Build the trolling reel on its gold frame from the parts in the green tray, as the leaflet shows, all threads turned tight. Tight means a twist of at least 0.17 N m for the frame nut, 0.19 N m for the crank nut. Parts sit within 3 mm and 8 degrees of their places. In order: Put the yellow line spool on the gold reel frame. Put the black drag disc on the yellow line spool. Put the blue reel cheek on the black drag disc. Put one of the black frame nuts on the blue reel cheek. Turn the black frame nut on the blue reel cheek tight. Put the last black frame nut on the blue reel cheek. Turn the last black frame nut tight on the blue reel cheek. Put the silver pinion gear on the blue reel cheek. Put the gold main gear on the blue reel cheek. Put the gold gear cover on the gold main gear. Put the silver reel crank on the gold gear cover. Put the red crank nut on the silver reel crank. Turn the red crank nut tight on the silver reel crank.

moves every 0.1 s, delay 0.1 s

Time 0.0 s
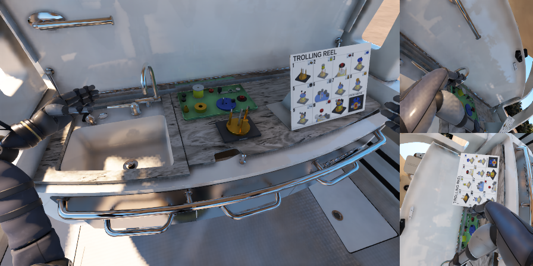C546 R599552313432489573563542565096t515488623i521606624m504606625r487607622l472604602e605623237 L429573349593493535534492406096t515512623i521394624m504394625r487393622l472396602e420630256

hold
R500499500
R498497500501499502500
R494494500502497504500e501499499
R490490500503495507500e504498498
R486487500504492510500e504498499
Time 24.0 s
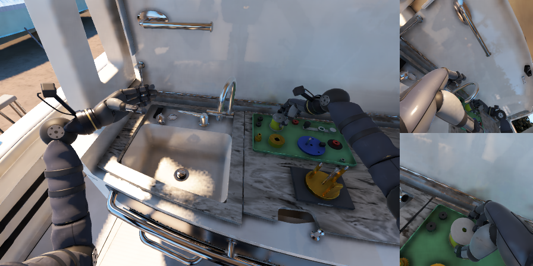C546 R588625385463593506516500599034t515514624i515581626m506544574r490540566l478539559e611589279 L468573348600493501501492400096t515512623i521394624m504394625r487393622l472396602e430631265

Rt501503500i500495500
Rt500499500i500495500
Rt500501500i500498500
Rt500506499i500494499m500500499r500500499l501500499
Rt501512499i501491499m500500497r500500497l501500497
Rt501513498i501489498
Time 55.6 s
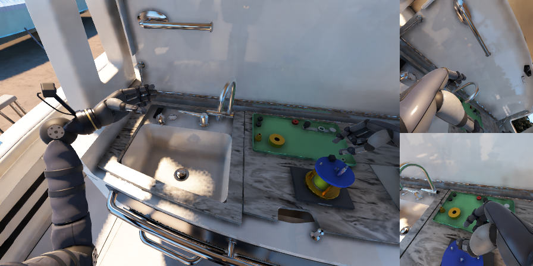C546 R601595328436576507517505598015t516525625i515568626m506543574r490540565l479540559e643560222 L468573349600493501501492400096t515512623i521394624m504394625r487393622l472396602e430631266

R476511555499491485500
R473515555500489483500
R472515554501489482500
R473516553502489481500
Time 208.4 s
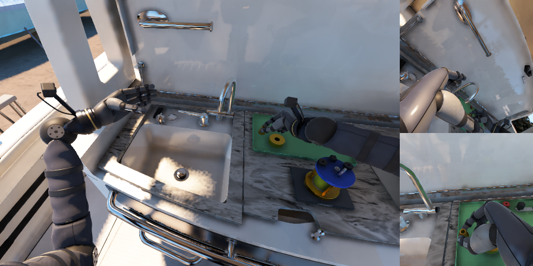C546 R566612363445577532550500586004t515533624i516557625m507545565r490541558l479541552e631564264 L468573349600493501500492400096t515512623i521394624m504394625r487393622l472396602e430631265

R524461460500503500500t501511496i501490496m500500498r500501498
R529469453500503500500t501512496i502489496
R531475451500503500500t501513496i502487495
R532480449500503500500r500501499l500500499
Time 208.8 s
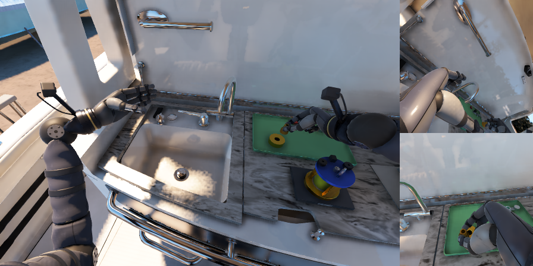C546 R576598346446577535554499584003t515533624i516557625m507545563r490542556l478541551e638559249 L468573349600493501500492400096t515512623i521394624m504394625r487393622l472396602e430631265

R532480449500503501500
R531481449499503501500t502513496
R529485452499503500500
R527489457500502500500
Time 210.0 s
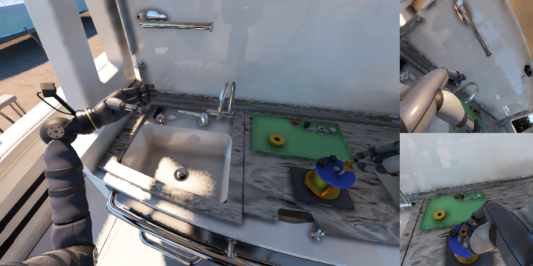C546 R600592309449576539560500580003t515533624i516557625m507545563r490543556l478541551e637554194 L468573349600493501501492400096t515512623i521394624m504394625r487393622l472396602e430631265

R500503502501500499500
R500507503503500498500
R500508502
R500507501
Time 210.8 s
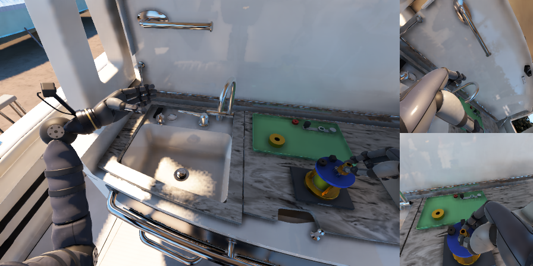C546 R600600310450576541560497580003t515533624i516557625m507545563r490543556l478541551e638554196 L468573349600493501501492400096t515512623i521394624m504394625r487393622l472396602e430631265

R500513500
R500510500
R500506500
hold
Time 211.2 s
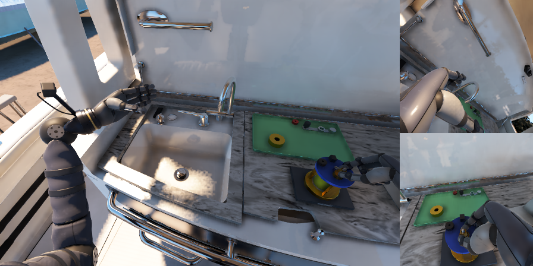C546 R600604310450576541560497580003t515533624i516557625m507545563r490543556l478541551e638554197 L468573349600493501501492400096t515512623i521394624m504394625r487393622l472396602e430631265

hold
Rt501510497i501491497
Rt500503499i500497499
Rt500499500i500501500
Rt500498500i500502500
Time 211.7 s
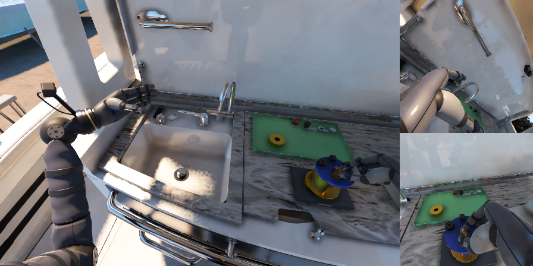C546 R600604310450576541560497580004t515533624i516558625m507545563r490543556l478541551e638554197 L468573349600493501501492400096t515512623i521394624m504394625r487393622l472396602e430631265

Rt500497500i500503500
Rt500497500
hold
Rt500500501i499503500m500499503r500499502l500499501
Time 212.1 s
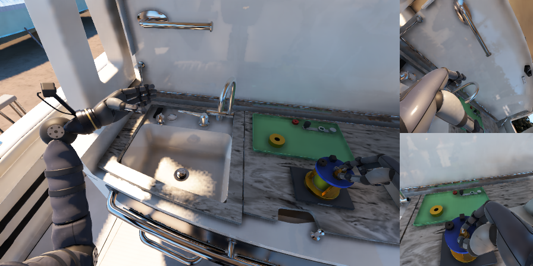C546 R600604310450576541560497580009t515529624i516561625m507545563r490543556l478541551e638554197 L468573349600493501501492400096t515512623i521394624m504394625r487393622l472396602e430631265

R500499500m500500504r500498506l501498505
R500493500i499503500m500498506r500499505l500499504
R499486501m499500507r500499503l501499506
R498477505r500498504
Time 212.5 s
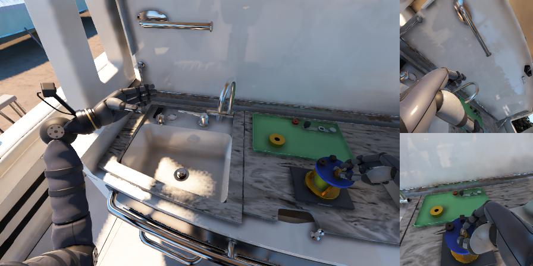C546 R600602310450576541560497580009t515530625i515564625m507543568r490541561l478540555e638554196 L468573349600493501501492400096t515512623i521394624m504394625r487393622l472396602e430631265

R497474512t500496500i500503500l501499504
R492489530499500499500t500488500i500511500m500500502l500500502
R488509547497501498500t500480500i500519500m500500502r500500502
R486521555496501497500t500478500i500522500
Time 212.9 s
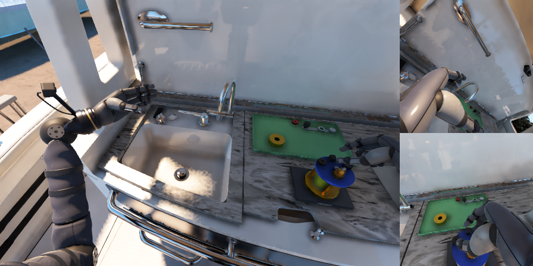C546 R597595320451577540560497580020t515522625i515572626m506544573r490539564l479539559e640554205 L468573349600493501501492400096t515512623i521394624m504394625r487393622l472396602e430631266

R485526555497502497500r500501501
R485527551497502496500t500492499e496507567
R485527547497502496500e490507562
R487525541498502497500e487509552
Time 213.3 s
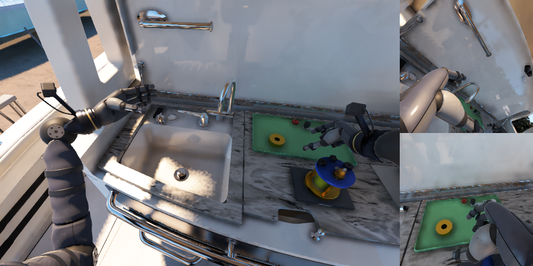C546 R591607343455582536562499579048t515504625i515590626m506544574r490540566l479539559e642558235 L468573349600493501501492400096t515512623i521394624m504394625r487393622l472396602e430631265

R488527534498502498500e486509543
R490526526498501498500
R491524519499501498500
R493519510
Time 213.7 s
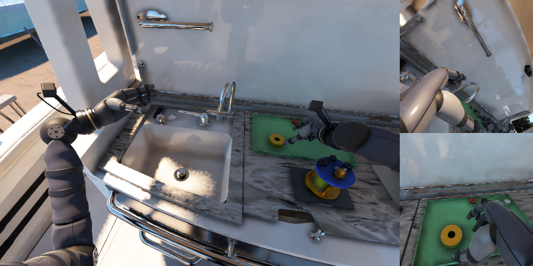C546 R585620358459585534563500578049t515503624i515590626m506544574r490540566l479539559e635563257 L468573349600493501501492400096t515512623i521394624m504394625r487393622l472396602e430631265

R496513504
R498506502
hold
hold
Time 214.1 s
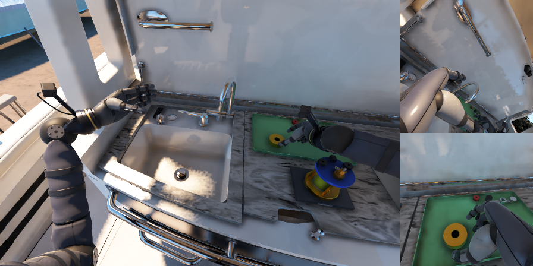C546 R584624359459585534563499577049t515503624i515590626m506544574r490540566l479539559e634565259 L468573349600493501501492400096t515512623i521394624m504394625r487393622l472396602e430631265

hold
R498505502
R495511504499500500500
R493515506
R493516506
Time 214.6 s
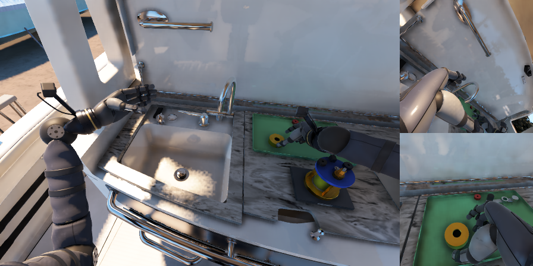C546 R583627361459585534563500577049t515503624i515590626m506544574r490540566l479539559e632567262 L468573349600493501501492400096t515512623i521394624m504394625r487393622l472396602e430631265

R494512505
R496508503
R498504501
R500501500
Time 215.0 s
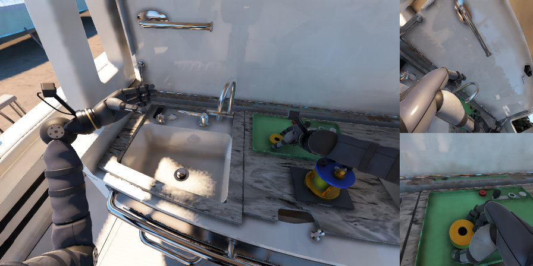C546 R580631362459585533563500577049t515503624i515590626m506544574r490540566l479539559e630569264 L468573349600493501501492400096t515512623i521394624m504394625r487393622l472396602e430631265

R500500500
Rt500506500i500496500
Rt500507500
Rt500507500i500496500
Rt500505500i500496500
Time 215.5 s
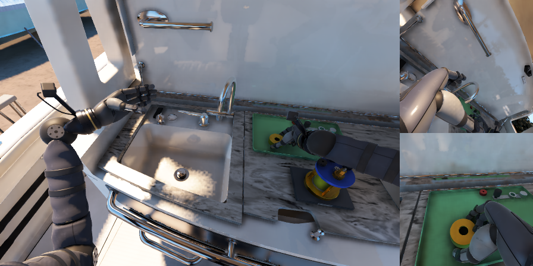C546 R580632363459585534564500577042t515509624i515587626m506544574r490540566l479539559e630569264 L468573349600493501501492400096t515512623i521394624m504394625r487393622l472396602e430631265

Rt500505500i500496500
Ri500495500
Rt500499500i500499500
Rt500505500i500494500m500500499r500500499l500500499
Rt501511499i501489499m500500497r500500497l500500497
Rt501515499i501486499l501500497
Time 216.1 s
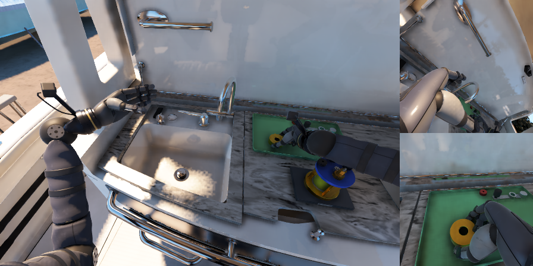C546 R580632363459585534564500577036t515512624i515583625m506544573r490540565l479539558e630569264 L468573349600493501501492400096t515512623i521394624m504394625r487393622l472396602e430631265

Rm500500497r500500497
Rt501516498i501485498m500500497r500500497l501501498
Rm500500497l500500498
Rm500500497r500500497l500500498
Rm500500497r500500497l500500498
R500499500
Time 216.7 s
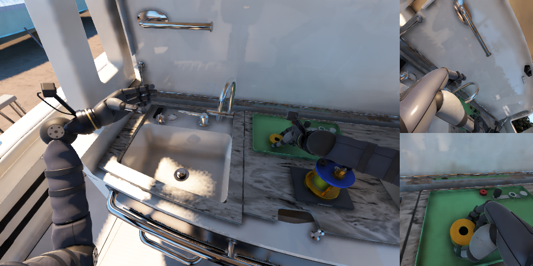C546 R580632363459585534564500577035t515513624i515582625m506544567r491540559l479540554e630569264 L468573349600493501501492400096t515512623i521394624m504394625r487393622l472396602e430631265

R500494500m500500497r499501498l500501498
R500486500
R501476498500499500500e504486497
R501467495m500501498r500501499l500501499e506482494
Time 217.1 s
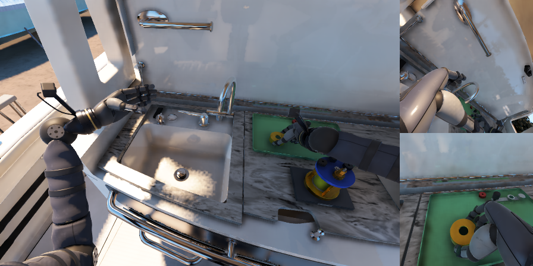C546 R581626362459585533563500578035t515513624i515582625m506544564r490541557l479541552e631566263 L468573349600493501501492400096t515512623i521394624m504394625r487393622l472396602e430631265

R504459487500498500500e511480484
R508456478500496500500
R512459467500494500500t500515498r500501499
R516465458500494500500
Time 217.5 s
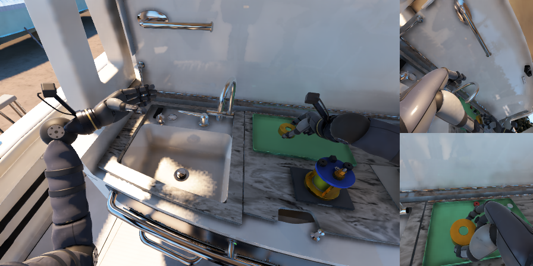C546 R583610355458585532560500580035t515513624i515582625m506545563r490542557l478541551e635560257 L468574349600493501500492400096t515512623i521394624m504394625r487393622l472396602e430631265

R518471453500494500500
R518476451500494500500
R518479450499494501500
R518481450499494501500
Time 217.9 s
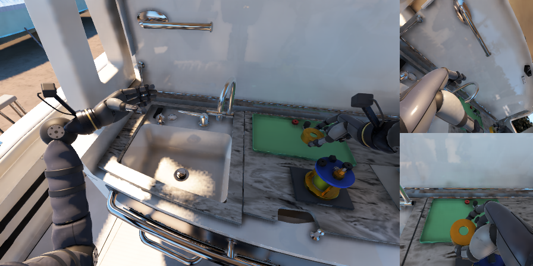C546 R592597331455585528552499585035t515513624i515582625m506545563r490542556l478541551e642555227 L468573349600493501500492400096t515512623i521394624m504394625r487393622l472396602e430631265

R516485454500494500500
R514489460500495500500
R512497468e493503459
R509503476e492504469
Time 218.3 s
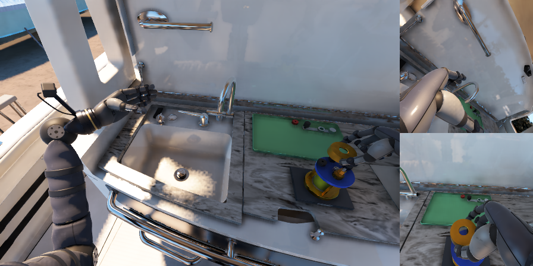C546 R597592315454585526547499588035t515513624i515582625m506545563r490542556l478541551e641555209 L468573349600493501500492400096t515512623i521394624m504394625r487393622l472396602e430631265

R505508486e494502482
R503509495500499500500e497500492
R501506499e499501498
R500502500
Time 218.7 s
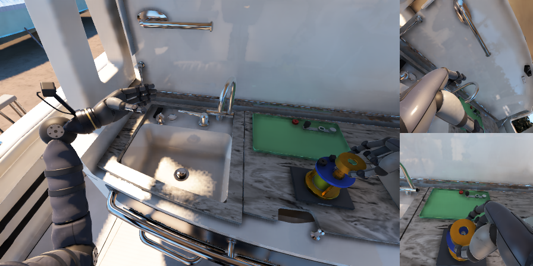C546 R600595310453585525546499589035t515513624i515582625m506545563r490542556l478541551e639556200 L468573349600493501501492400096t515512623i521394624m504394625r487393622l472396602e430631266

hold
hold
R500503499499500501500
R501506499
R501507500500500501500
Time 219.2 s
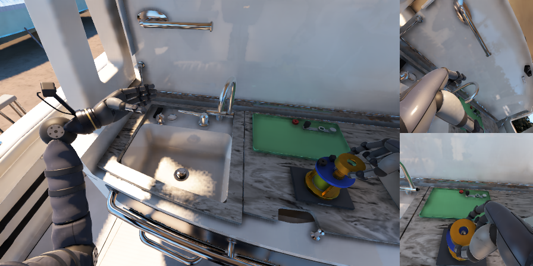C546 R600596309452585524546500589035t515513624i515582625m506545563r490542556l478541551e639556199 L468573349600493501501492400096t515512623i521394624m504394625r487393622l472396602e430631265

R500508500
R500510500
R500512500
R500514500
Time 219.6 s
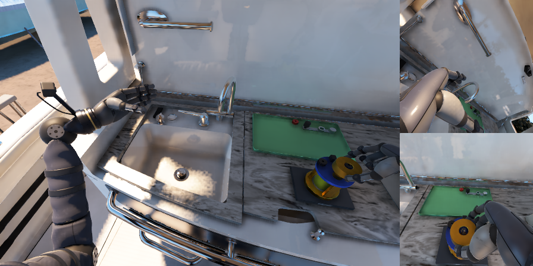C546 R600599309452584524546501589035t515513624i515582625m506545563r490542556l478541551e639556199 L468573349600493501501492400096t515512623i521394624m504394625r487393622l472396602e430631265

R500515500
R500513500
R500510500
R500505499
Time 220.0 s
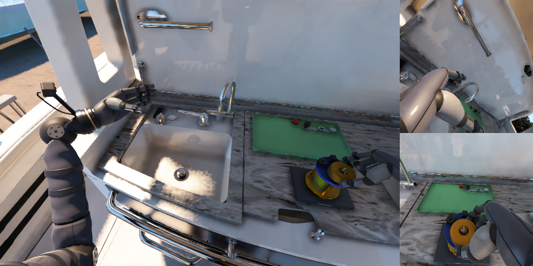C546 R600606309452584524546500589035t515513624i515582625m506545563r490542556l478541551e639555200 L468573349600493501501492400096t515512623i521394624m504394625r487393622l472396602e430631265

R499501499
hold
hold
R500500500t501513498i501487499r500501500
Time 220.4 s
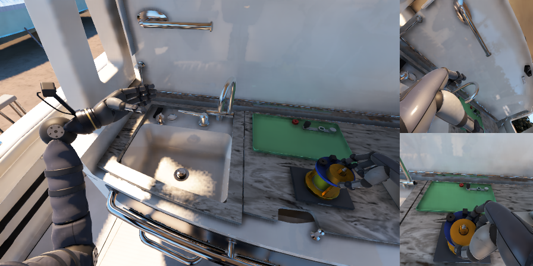C546 R600607309452584524546500589035t515513624i515582625m506545563r490542556l478541551e639555200 L468573349600493501501492400096t515512623i521394624m504394625r487393622l472396602e430631265

Rt500505500i500495500
Rt500499500i500501500r500499500
Rt500498500i500502500r500499500
Rt500497500i500503500
Rt500496500i500504500
Rt500495500m500499504r500500503l500499501
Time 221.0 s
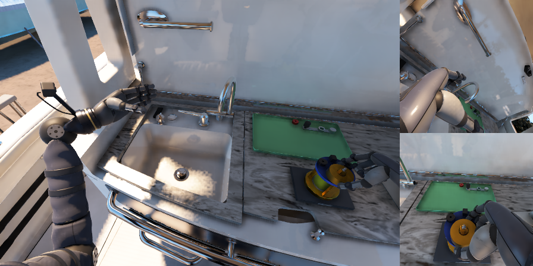C546 R600607309452584524546500589041t514510624i515586625m506545563r490542556l478541551e639555200 L468573349600493501501492400096t515512623i521394624m504394625r487393622l472396602e430631265

Rm500499506r500499504l501498505
R500499500m500500506r500499507
R500494500m500500506l500499503
R500486500m500500505r500499504l500500502
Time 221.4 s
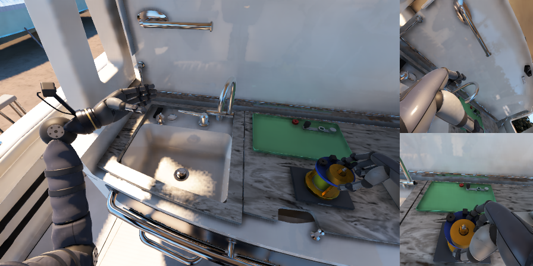C546 R600606309452584524546501589045t515506624i515588625m506544569r490541562l479539556e639555200 L468573349600493501501492400096t515512623i521394624m504394625r487393622l472396602e430631265

R500475501m500499504r500500502l500500502
R501466504500501500500t500502500i500497500r500500502l501500503
R505473522498505497500t500511500i500488500m500500501
R509489545496510494500t500512500i500487500
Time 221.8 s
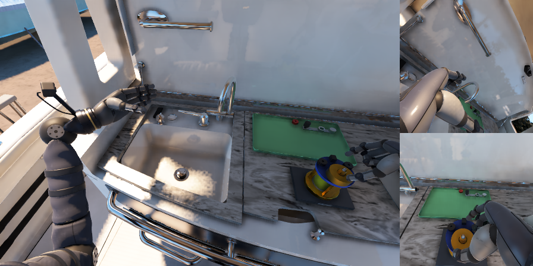C546 R601594314454585525549500587040t514509624i515583625m506543574r490540565l479539559e640555205 L468573349600493501501492400096t515512623i521394624m504394625r487393622l472396602e430631266

R511504559494516492500t500511500i500488500l500500501
R512512563492522489500t500509500i500495500e501495585 Le500499500
R511515563490525488500t500497500i500499500
R511513562489525488500t501502499i501494499l500500499
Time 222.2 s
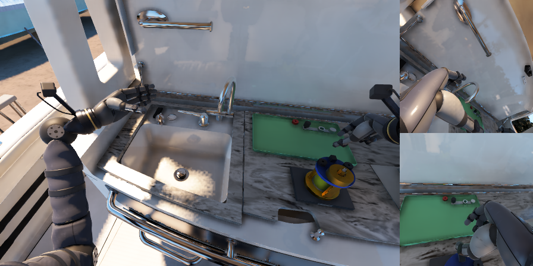C546 R606597336471592525569502572023t514520624i515573625m506543574r490540566l479539560e642554229 L468573349600493501501492400096t515512623i521394624m504394625r487393622l472396602e430631265

R511515560488524489500t500503500i500497500l500499500
R511515559488524490500t501506499i501496499l500500499e459496581
R510515553489521492500t500502500i500501500l500500501e456497568
R509514544491517494500t500502500i500497500l500501500e456502555
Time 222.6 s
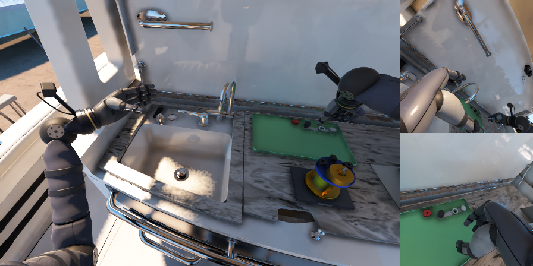C546 R612603362492599513590501543019t515523624i516570625m506543574r490540566l479539559e630552267 L468573349600493501501492400096t515512623i521394624m504394625r487393622l472396602e430631265

R508515537492515495500t500498501i499502501e453506549
R508518533494512496500t500502500i500499500e453509542
R507523530495509498500t500500501i500501500
R505522520497505498500l500499500
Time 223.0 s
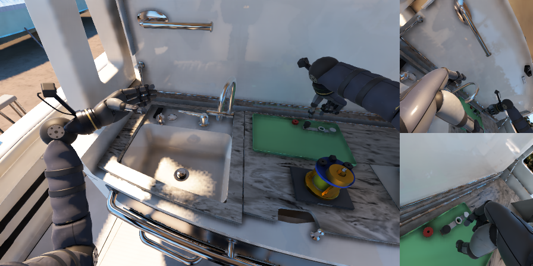C546 R616612380499600501598501522018t515523624i516570625m506543574r490540566l478540559e604556293 L468573349600493501501492400096t515512623i521394624m504394625r487393622l472396602e430631265

R503518509t500499500
R503511502501501499500
hold
hold
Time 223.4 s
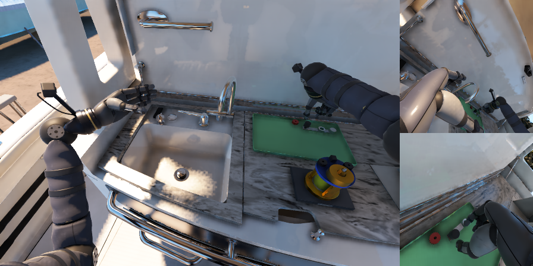C546 R616618382500600501598500520019t515523624i516570625m506544574r490540566l478539559e599559296 L468573349600493501501492400096t515512623i521394624m504394625r487393622l472396602e430631265

hold
R500507501
R501513502
R501517502499499500500
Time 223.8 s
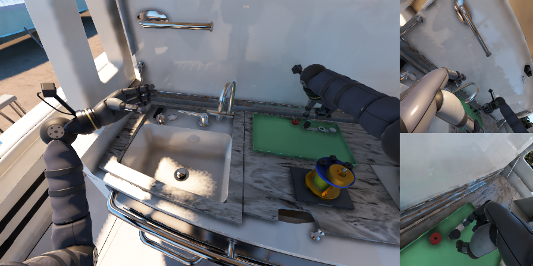C546 R617620382500600501598500520020t515522624i516570625m506544574r490540566l478539559e599560296 L468573349600493501501492400096t515512623i521394624m504394625r487393622l472396602e430631265

R500518502
R499516501
R500512500
R500506499
